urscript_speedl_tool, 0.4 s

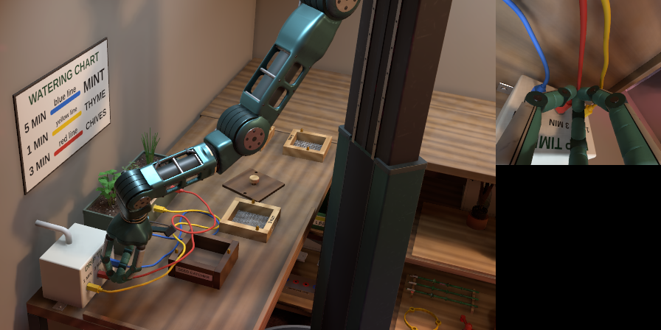R -222 988 1190, -22 95 -22, -13 -25 -96, 0, tips 0 -12 153, 6 3 151, -5 3 153. Base. Camera 1042, 3 50 86, 100 -6 0

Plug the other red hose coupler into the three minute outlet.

speedl(in_tool([0.001, 0.001, 0.000, 0.00, 0.00, 0.00]), a=5)
rq_move(225)
set_thumb([0.000, -0.054, 0.022])
set_index([0.068, 0.039, 0.035])
set_middle([-0.072, 0.043, 0.037])
set_base([0.000, 0.000, 0.003])
